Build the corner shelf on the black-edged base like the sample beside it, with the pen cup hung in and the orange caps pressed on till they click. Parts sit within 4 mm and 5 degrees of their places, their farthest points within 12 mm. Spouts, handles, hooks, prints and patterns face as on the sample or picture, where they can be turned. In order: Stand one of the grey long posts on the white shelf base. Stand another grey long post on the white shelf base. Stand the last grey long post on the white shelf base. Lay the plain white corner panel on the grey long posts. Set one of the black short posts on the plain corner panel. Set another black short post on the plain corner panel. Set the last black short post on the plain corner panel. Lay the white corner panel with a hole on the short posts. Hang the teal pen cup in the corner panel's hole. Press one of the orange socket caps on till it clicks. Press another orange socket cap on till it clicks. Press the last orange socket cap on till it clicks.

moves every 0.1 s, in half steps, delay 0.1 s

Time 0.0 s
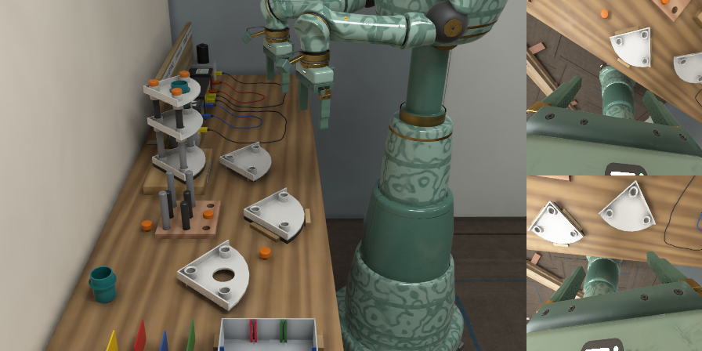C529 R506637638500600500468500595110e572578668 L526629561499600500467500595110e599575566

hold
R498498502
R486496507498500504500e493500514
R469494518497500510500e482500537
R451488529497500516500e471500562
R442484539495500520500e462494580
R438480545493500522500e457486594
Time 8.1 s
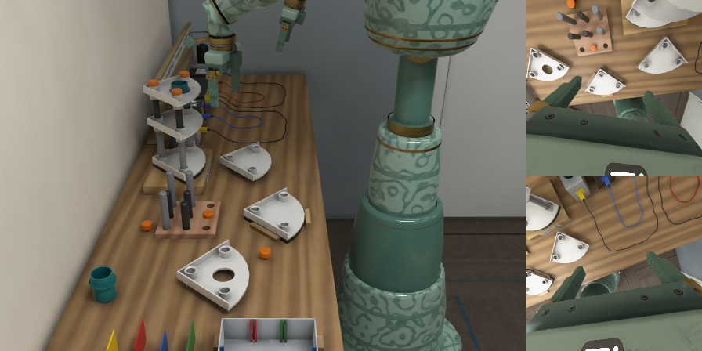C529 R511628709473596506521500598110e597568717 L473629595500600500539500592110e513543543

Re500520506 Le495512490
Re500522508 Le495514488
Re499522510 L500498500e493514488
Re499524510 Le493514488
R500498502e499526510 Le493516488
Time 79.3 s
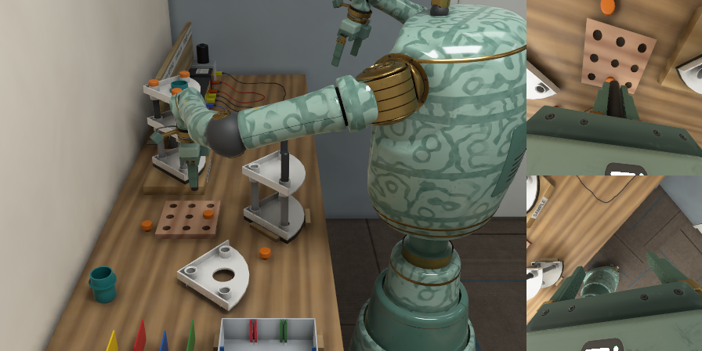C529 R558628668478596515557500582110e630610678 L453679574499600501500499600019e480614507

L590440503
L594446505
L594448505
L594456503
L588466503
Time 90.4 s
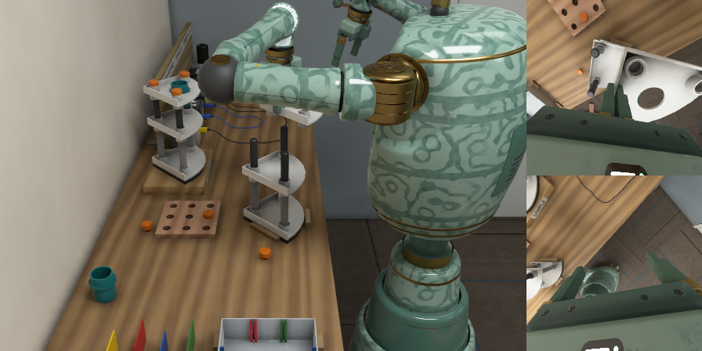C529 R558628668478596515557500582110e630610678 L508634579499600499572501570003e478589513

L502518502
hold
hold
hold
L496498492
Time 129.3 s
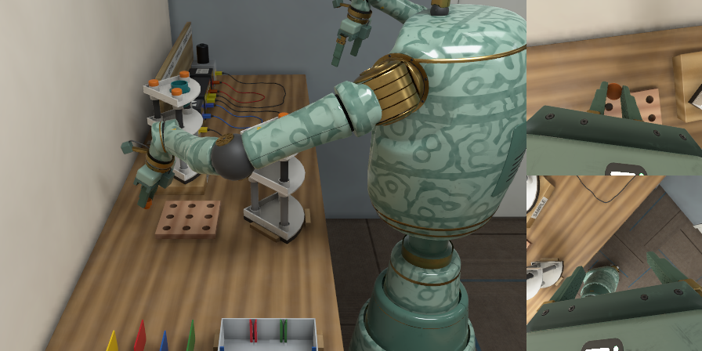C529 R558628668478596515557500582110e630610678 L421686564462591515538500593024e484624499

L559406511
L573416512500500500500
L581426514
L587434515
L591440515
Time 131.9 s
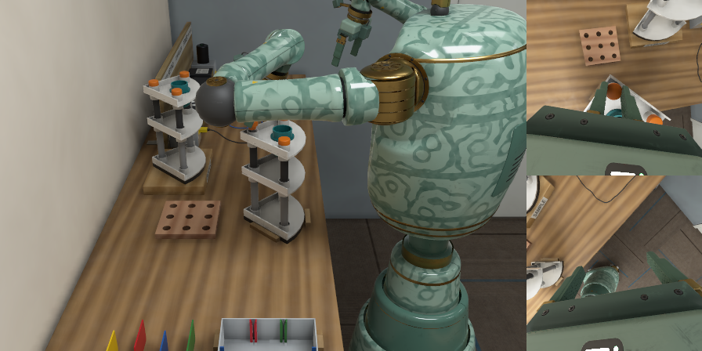C529 R558628668478596515557500582110e630610678 L489640575462591515538500593024e477597503

L498524498
L498522498
L498526498
L496530498498500496500
L496530498
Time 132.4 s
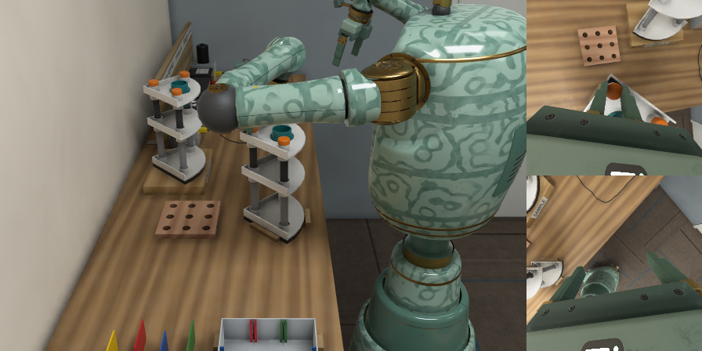C529 R558628668477596515557500582110e630610678 L489643575461591516538500593024e478600502

hold
hold
L496532498
L496534498
L496536498
L496538498
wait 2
L498520498
L502506498
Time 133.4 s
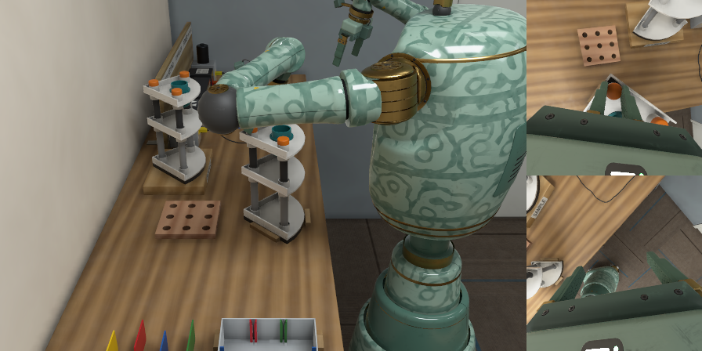C529 R558628668477596515557500582110e630610678 L489643575461591516538499593024e478600502

L502502498
L502502498498500496518
hold
hold
hold
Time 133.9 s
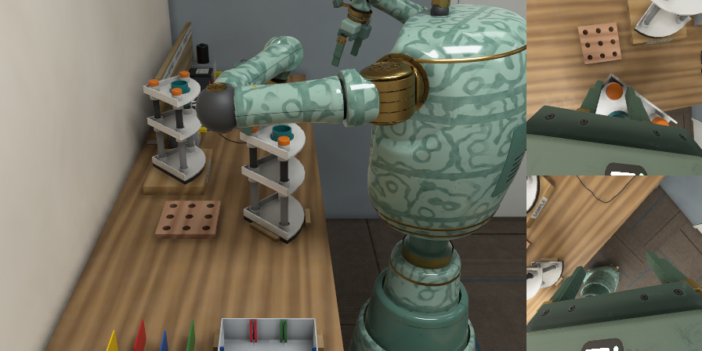C529 R558628668478596515557500582110e630610678 L489643575464592515538500593042e478599502

L500496500
L500486500
L498474502
L498470502
L498470502
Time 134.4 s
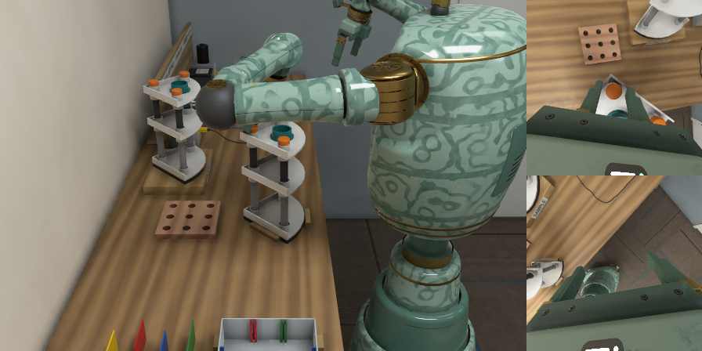C529 R558628668478596515557500582110e630610678 L489640576464592515538500593042e477596503

L500482500e500494502
L500494500500500500460
L500506500500500500460
L498514500500500500460
L498520498
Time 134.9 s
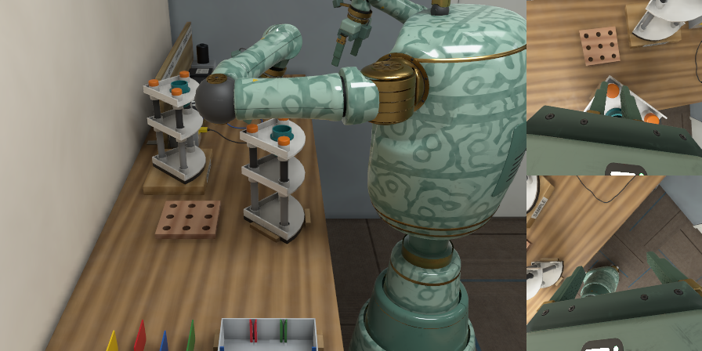C529 R558628668478596515557500582110e630610678 L489637576464592515538500593008e477595503

L498522498
L500520498
L500522498
L498526498
L498530498
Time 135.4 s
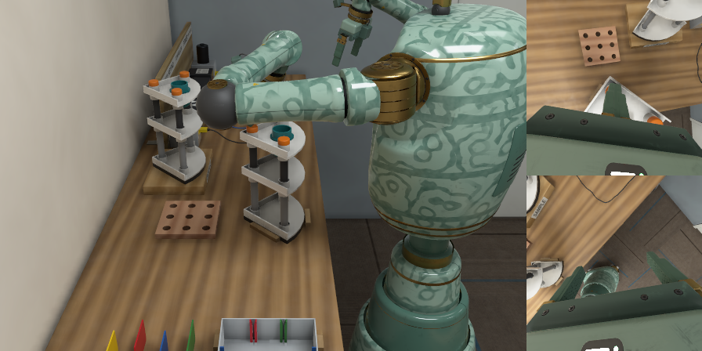C529 R558628668478596515557500582110e630610678 L488640576463591516538500593000e478598502

hold
hold
L498518498
L498502498
L498472498
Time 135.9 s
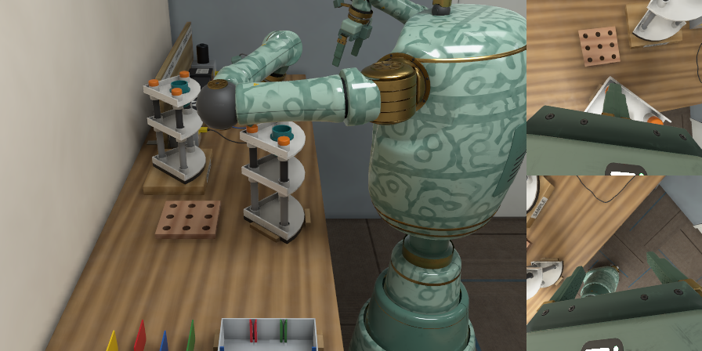C529 R558628668478596515557500582110e630610678 L488640576463592515538500593000e478598502

L496440494
L492430470e500458470
L485440443
L474456421
L467468408500500500540
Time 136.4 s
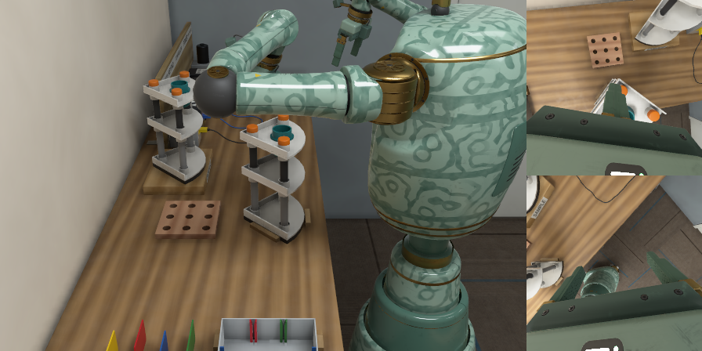C529 R558628668478596515557500582110e630610678 L485626568464592515538500593000e478589496

L467478402500500500540
L467484400500498500540
L467486400498498500536
L467488400
L469494406
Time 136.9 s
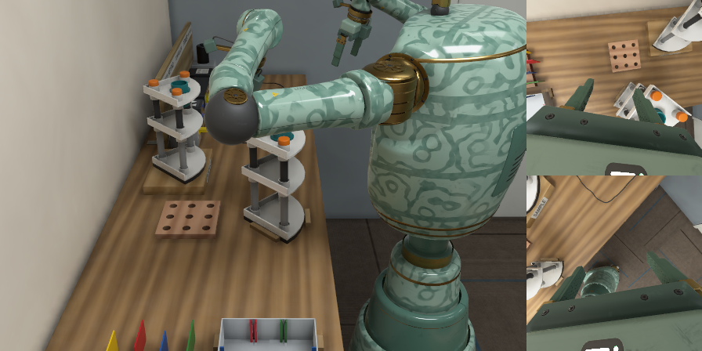C529 R558628668478596515557500582110e631610678 L475621539464592515537500593070e489589461

L474500417500500500500
L481506443
L488512467
L495508486
hold
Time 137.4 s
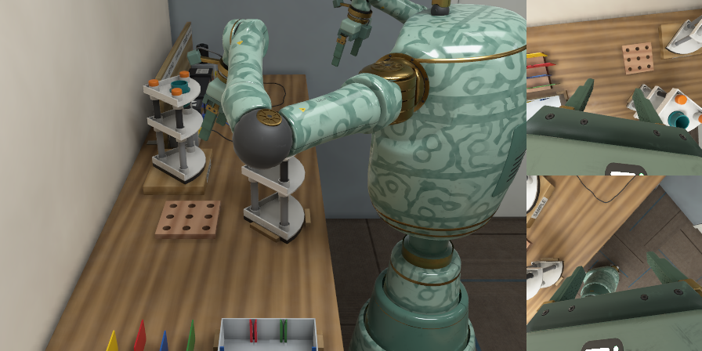C529 R558628668478596515557500582110e631610678 L471622526464592515538500593070e499590449

hold
hold
hold
L500500500
hold
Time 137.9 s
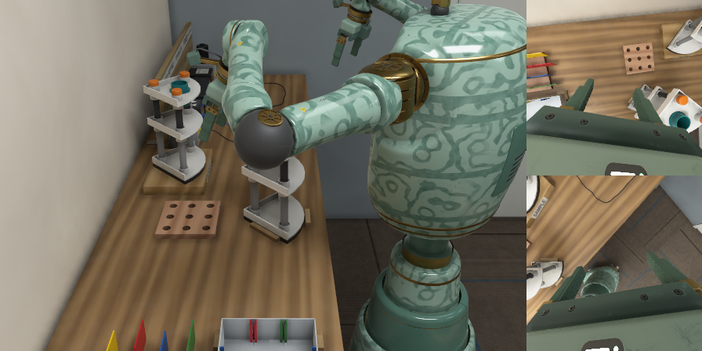C529 R558628668478596515557500582110e630610678 L471622526464592515537500593070e499590448

hold
hold
